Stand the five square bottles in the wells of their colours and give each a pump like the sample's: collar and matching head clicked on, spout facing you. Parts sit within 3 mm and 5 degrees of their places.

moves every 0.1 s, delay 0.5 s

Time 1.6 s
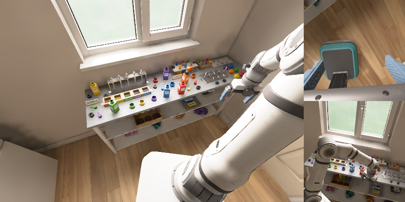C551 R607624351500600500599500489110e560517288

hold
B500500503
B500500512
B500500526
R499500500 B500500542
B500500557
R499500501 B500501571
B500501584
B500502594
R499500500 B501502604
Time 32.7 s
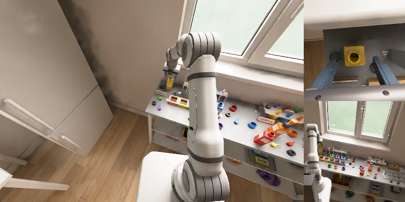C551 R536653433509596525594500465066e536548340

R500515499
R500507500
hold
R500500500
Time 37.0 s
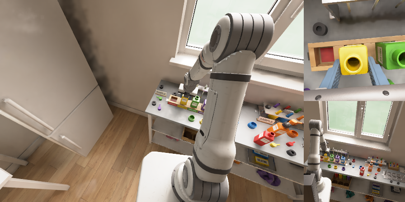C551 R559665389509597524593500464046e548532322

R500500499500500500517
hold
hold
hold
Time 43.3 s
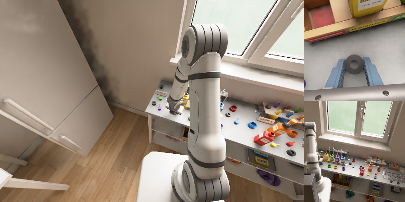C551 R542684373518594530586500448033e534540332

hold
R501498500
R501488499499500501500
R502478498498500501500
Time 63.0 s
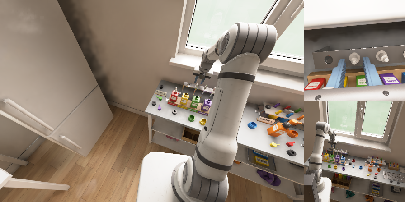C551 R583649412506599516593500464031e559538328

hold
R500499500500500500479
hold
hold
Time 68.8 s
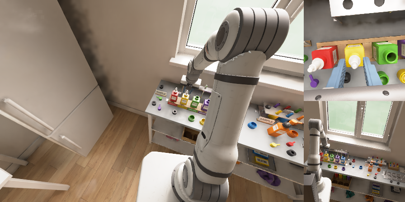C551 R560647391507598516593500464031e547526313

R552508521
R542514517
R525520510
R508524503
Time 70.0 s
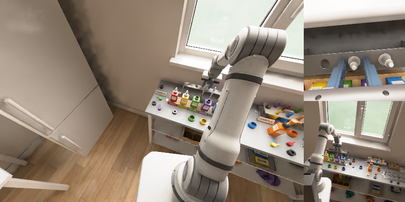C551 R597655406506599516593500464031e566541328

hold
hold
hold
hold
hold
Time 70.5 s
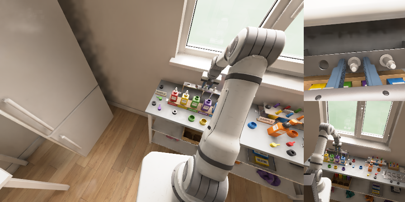C551 R597655406507599516593500464031e566541329

hold
R500500500500500500496
R500493500
R500482500
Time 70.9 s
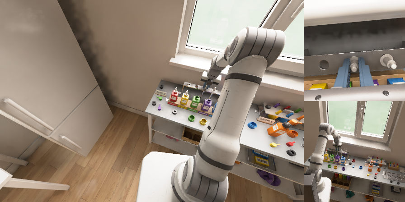C551 R597655406507599516593500464013e566541329

R500466500
R500450499
R500443499
R500444499
R492456491
R480471478
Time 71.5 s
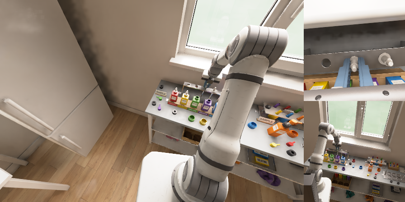C551 R597648407507598516593500464013e565538326

R468484465
R462493457
R465499460
R474503470
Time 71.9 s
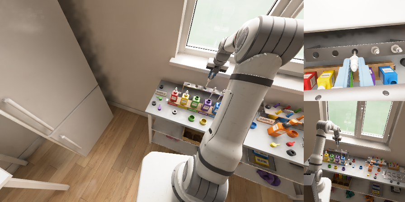C551 R596626405507598516593500464013e561530316

R484504483
R493504493
R498501498
R499500499
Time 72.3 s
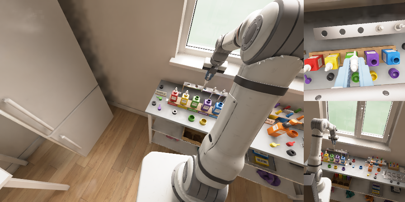C551 R582622390507598516593499464013e553521302

hold
hold
hold
R500510500
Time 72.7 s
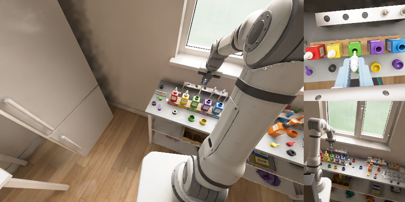C551 R578623385507599516593500464013e551519298

R500521499
R500530499
R500534500
R500537500
R500537500
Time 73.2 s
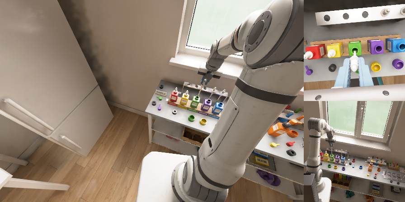C551 R577623385507599516593500464013e551519298

R500532499
R500524499
R500517500
R500513500
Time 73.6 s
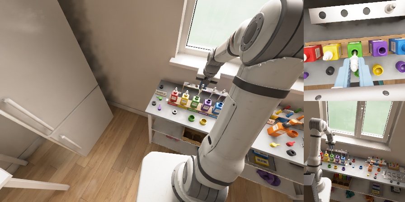C551 R577636385507599516593500464013e553523306

R500510500
R500508499
R500505500
hold
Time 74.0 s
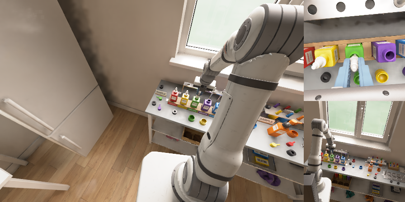C551 R577648384507599516593500464013e555526311

R500500500
hold
R500500500500500500518
hold
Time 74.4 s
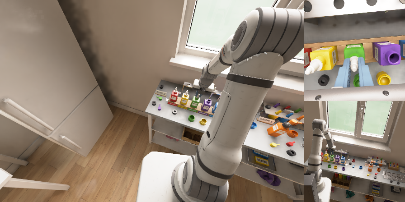C551 R577653384507599516593500464013e556528314

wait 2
R500499500
hold
R500498500
R500490500
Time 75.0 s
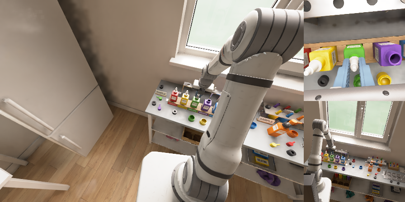C551 R577653384506599516593500464024e556528315

R500480500
R501474500
R507474503
R529483514
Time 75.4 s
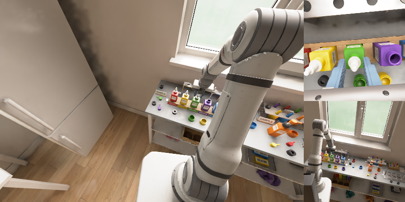C551 R577653384507599516593500464031e556528314

R551492525
R560500529
R557504528
R548508523
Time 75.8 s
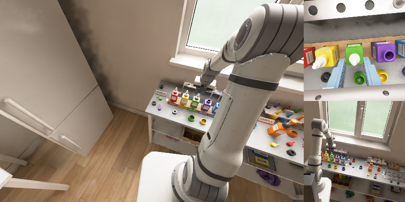C551 R578644385507598516593500464031e555524309

R539514518
R522520511
R507523504
R500522500
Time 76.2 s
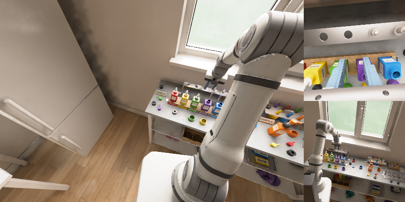C551 R600642396506599516593500464031e565531317

R500519500501500500500
R500512500
hold
hold
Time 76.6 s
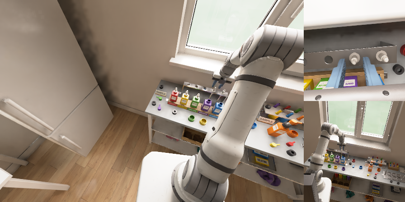C551 R611648401506599515593500464031e572538323

hold
R500500500500500500479
hold
hold
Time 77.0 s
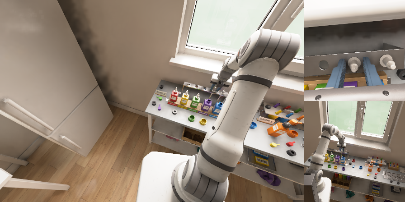C551 R611655401506598516593500464031e573541326

hold
hold
hold
R500498500
R500488500500500500496
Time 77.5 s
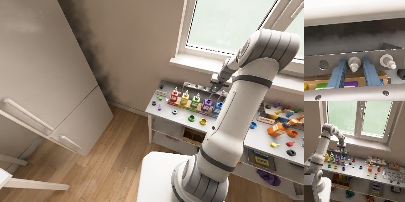C551 R611655401506598516593500464025e573541326

R500475500
R500458499
R500446499
R500443500
R498449497
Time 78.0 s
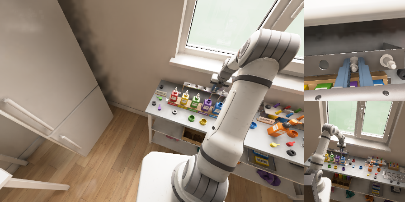C551 R611655401506598516593500464013e573540325

R490463485
R480477470
R471489458
R468496454
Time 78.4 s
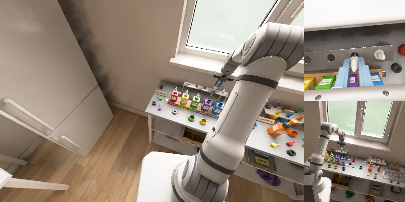C551 R611636401506598516593500464013e569533318

R474502462
R483504474
R492504487
R497502494
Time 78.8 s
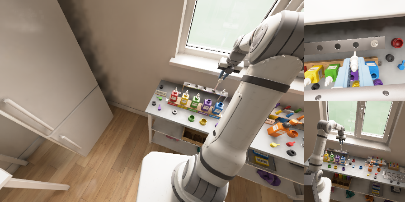C551 R607623395506598516593500464013e565527310

R499500498
hold
hold
R500510499
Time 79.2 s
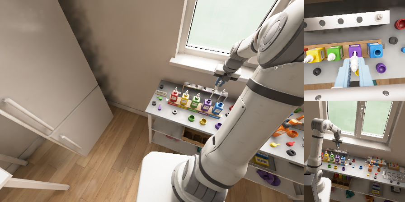C551 R596623379506598516593500464013e557519296

R500521498
R501530499
R501533500
R500537500
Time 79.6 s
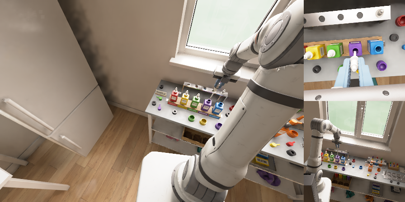C551 R595623378506598516593500464013e557519296

R499537500
R499532499
R500524500
R500517499
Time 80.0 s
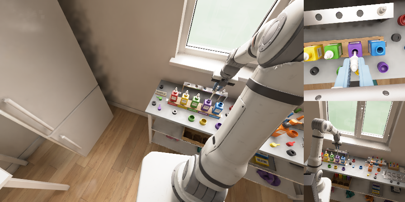C551 R596633377506599516593500464013e559521301

R500513500
R500510500
R500508500
R500505500
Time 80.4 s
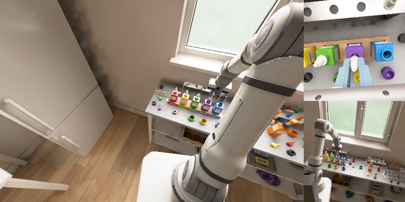C551 R595647377506599516593500464013e563525308

hold
hold
R500500499500500500518
hold
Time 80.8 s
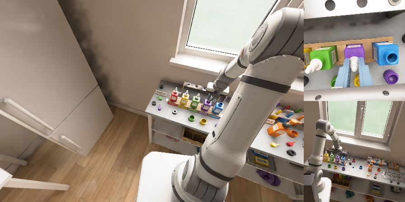C551 R595652377506598516593500464013e564527310

R500499500
hold
R500498500
R500491500
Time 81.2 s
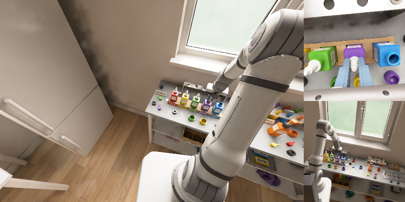C551 R595653377506598516593500464013e564527311

R501482500
R502474501
R506473503
R523482515
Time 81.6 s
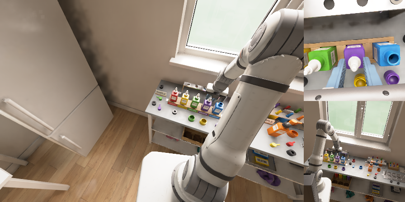C551 R595653377506598516593500464031e564527311

R543492527
R552500533
R551504531
R543508525
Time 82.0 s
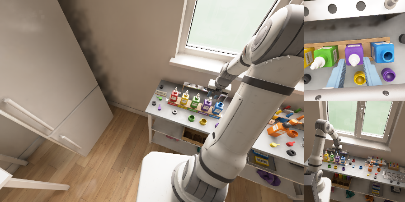C551 R597644378506598516593500464031e562524306

R534513521
R520520512
R507523504
R500523500
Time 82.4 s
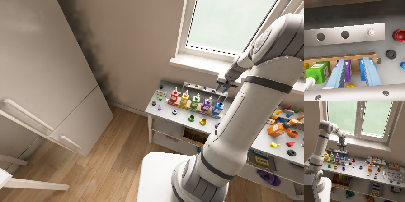C551 R615642390506599516593500464031e572532315

R499519500
R500512500
hold
hold
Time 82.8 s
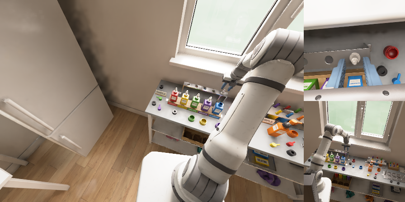C551 R625650395506599516593500464031e579540322

hold
R499500500500500500479
hold
hold
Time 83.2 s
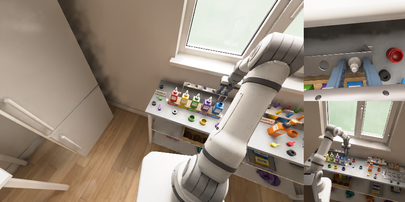C551 R625655396506599516593500464031e580542323

hold
hold
hold
R500498500500500500496
R500489500
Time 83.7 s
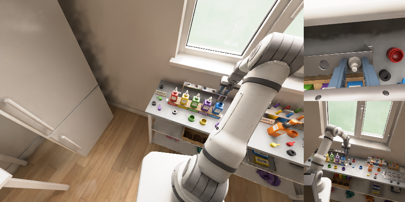C551 R625655396506598516593500464017e580542323

R500476500
R500458500
R500446499
R501442499
R499448497
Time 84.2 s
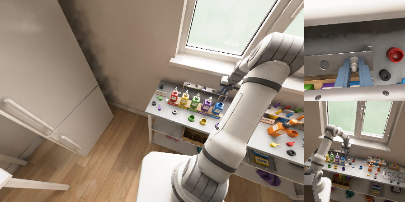C551 R625654395506598516593500464013e580542323

R493463485
R485478469
R479489454
R476495450
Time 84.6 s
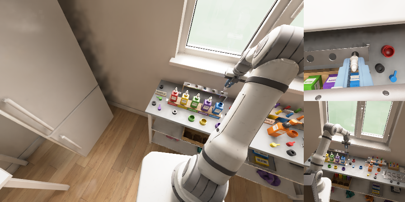C551 R625633395506598516593500464013e576535316

R480501459
R486504473
R494504486
R498502494
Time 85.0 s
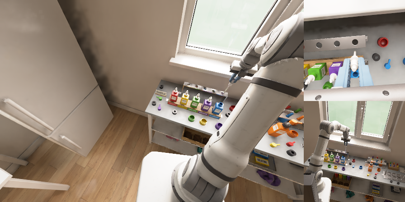C551 R620622384506598517593500464013e569525305

R499500498
hold
hold
hold
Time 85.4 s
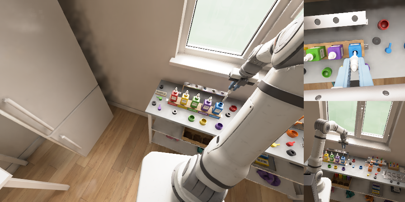C551 R613623371506598516593500464013e563520295

R500510499
R500521499
R500530500
R500534500
R499537499
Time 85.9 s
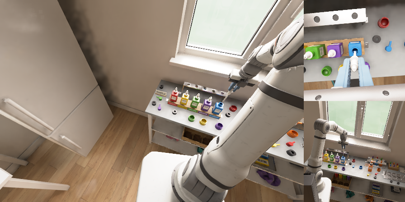C551 R613623371506598516593500464013e563520295

R500537500
R500531500
R500524500
R500517499
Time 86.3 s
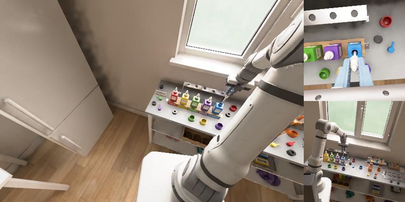C551 R613633371506599516593500464013e565522298

R500513499
R500510500
R500508500
R500505500
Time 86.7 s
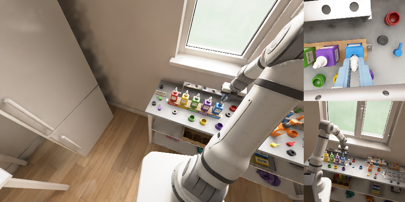C551 R613648371506599516593500464013e571527306

hold
hold
R500500500500500500540
R500500500500500500540
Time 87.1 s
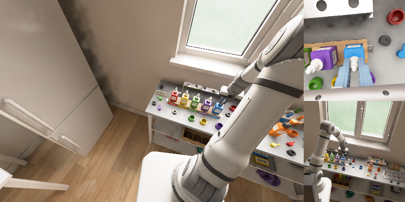C551 R613652371506598516593500464013e572528308

R500500500500500500540
hold
hold
hold
hold
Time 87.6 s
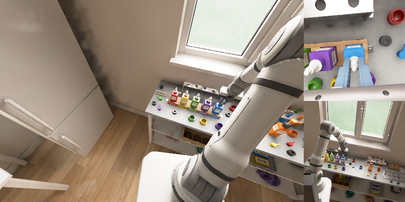C551 R613653371506598516593500464013e573529308

hold
R500498500
R500488500
R500478500
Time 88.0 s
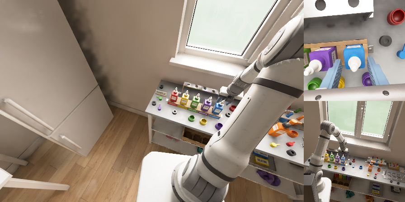C551 R613653371506598516593500464053e573529308

R501472498
R507475494
R529488478499500501500
R550502461498500501500
R558513455498500501500
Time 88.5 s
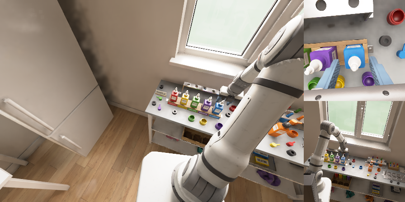C551 R613650370506598516593500464053e571527306

R553518459498500501500
R550521462497500500500
R550522462497501500500
R550522461
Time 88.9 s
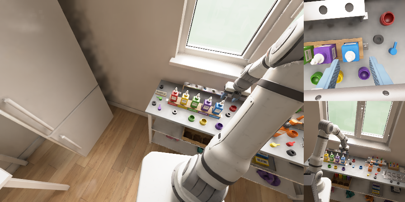C551 R621643364506599515593500464053e574525300

R550521462498500500500
R550521462498500500500
R550522462497500501500
R550522462
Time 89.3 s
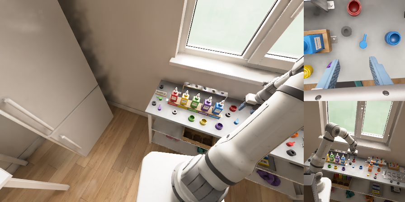C551 R641649349504599513593500464053e584529298

R551521463497500500500
R550521462497500500500
R550522463497500501500
R549523464496500501500
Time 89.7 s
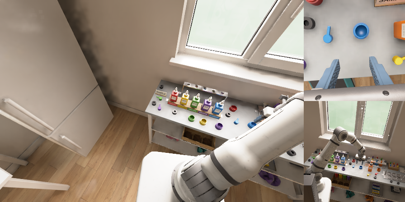C551 R662658333504599510593500463053e599537295

R546522466496500501500
R535520474496500500500
R522517483
R510510493
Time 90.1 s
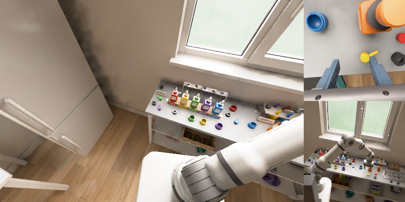C551 R683667317502600506593500464053e614549290

hold
R500499500500500500500
hold
R500500500
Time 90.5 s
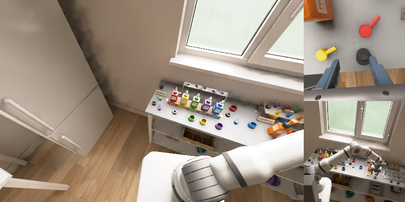C551 R702677303500600501593500464053e628567285

R500501500500500500492
R500505500
R500511500
R500515500
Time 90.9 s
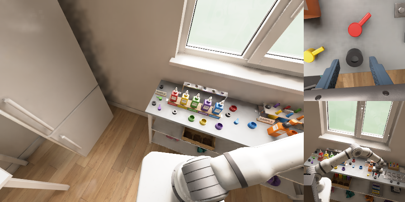C551 R704678302500600500593500464053e629568284

R501515500
R501509500
R500504500
hold
